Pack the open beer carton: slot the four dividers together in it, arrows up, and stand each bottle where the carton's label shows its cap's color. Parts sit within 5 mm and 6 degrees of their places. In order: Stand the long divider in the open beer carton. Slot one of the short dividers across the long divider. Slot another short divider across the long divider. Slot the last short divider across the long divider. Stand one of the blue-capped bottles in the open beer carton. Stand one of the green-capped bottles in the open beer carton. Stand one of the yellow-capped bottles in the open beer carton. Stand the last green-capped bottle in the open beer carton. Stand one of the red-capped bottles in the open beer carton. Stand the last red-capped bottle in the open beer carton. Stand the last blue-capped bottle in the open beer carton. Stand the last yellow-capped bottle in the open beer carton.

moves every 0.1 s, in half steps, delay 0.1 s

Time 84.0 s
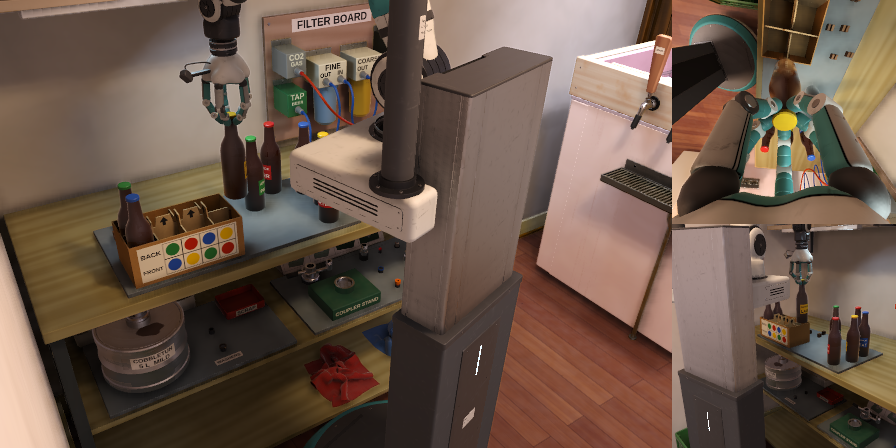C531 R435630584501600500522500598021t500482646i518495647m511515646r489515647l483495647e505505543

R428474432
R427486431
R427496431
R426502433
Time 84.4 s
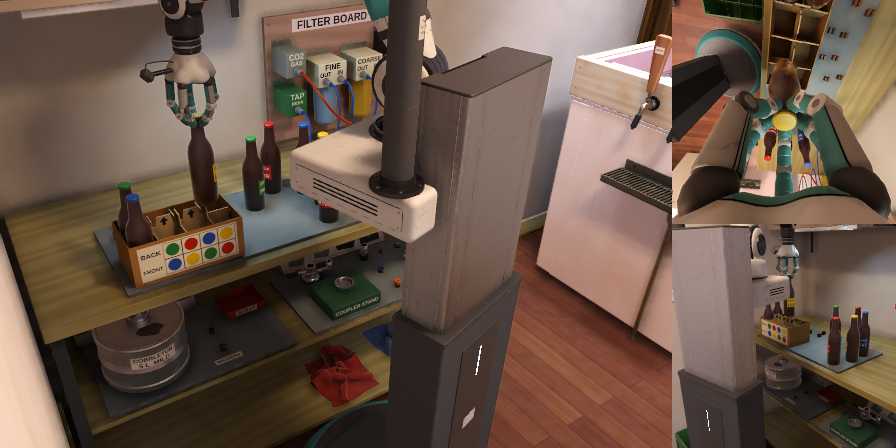C531 R419627570501600500522500598021t500482646i518495647m511515646r489515647l483495647e498507539

R428506437
R441510447
R457510458
R478504475
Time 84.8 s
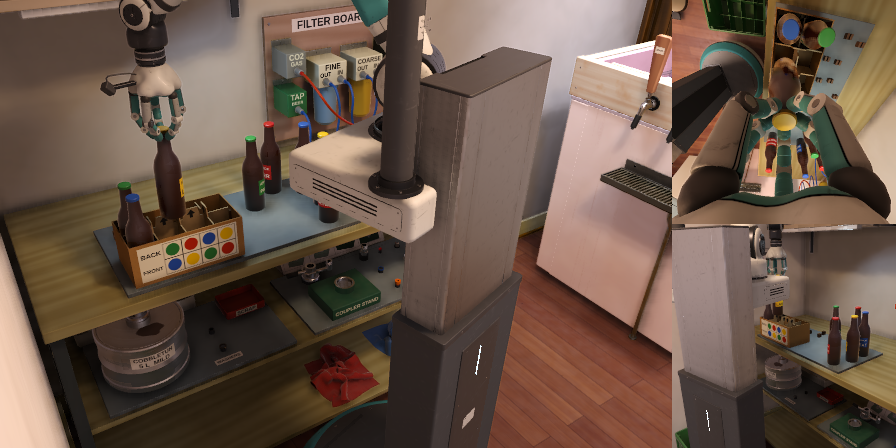C531 R404630557501600500522500598021t500482646i518495647m511515646r489515647l483495647e488512537

R490498489
R499496497
hold
Rr512481486
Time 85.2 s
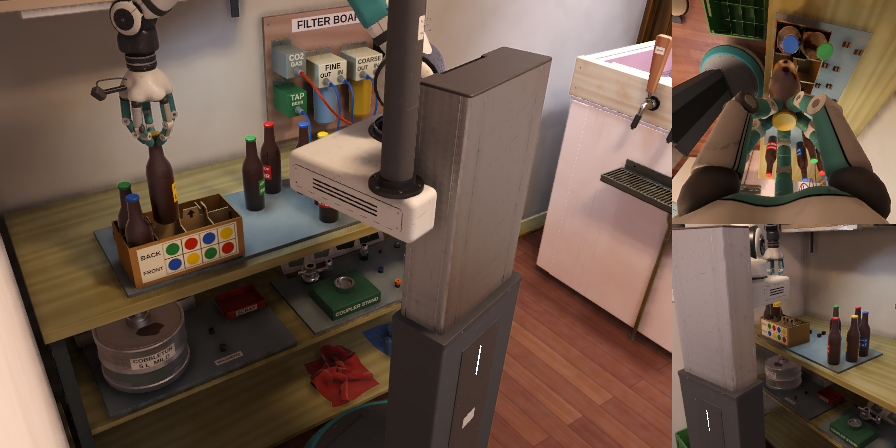C531 R403631556500600500522500598021t500482646i518495647m511515646r489515647l483495647e487513537

hold
hold
hold
hold
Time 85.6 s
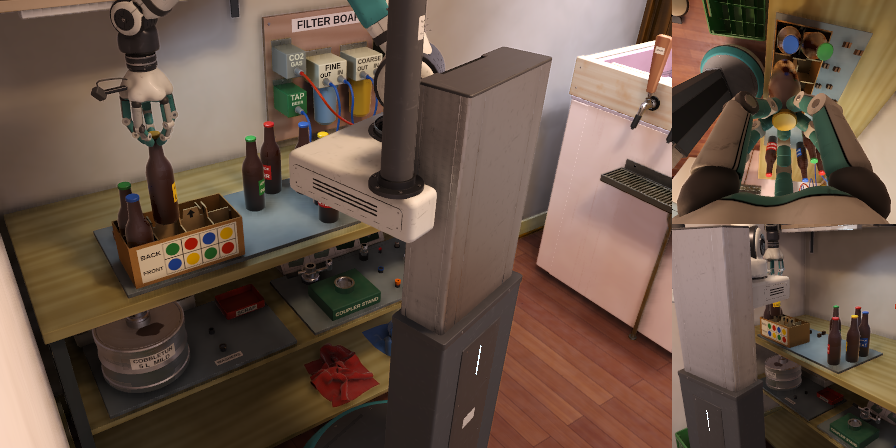C531 R403631556500600500522500598021t500482646i518495647m511515646r489515647l483495647e487512537

R503494502
hold
R504494500
hold
hold
